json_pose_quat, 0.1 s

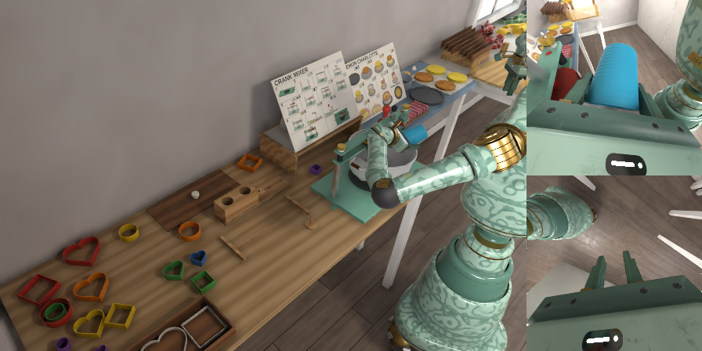R 256 -420 1118, 0 2 -100, 70 -71 -2, 31. L 386 61 1038, -15 -91 -40, -90 29 -32, 73. Base. Camera -194 1338 1943, 57 -51 -65, -67 -74 0
{"right": {"position": [0.256, -0.420, 1.118], "rotation": [0.009, -0.924, -0.381, -0.001], "gripper": 0.031}, "left": {"position": [0.386, 0.061, 1.038], "rotation": [0.349, 0.418, -0.724, 0.424], "gripper": 0.073}, "base": [0.000, 0.000, 0.000]}

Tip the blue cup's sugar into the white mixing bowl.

{"left": {"position": [0.388, 0.065, 1.053], "rotation": [0.400, 0.407, -0.682, 0.458], "gripper": 0.067}}
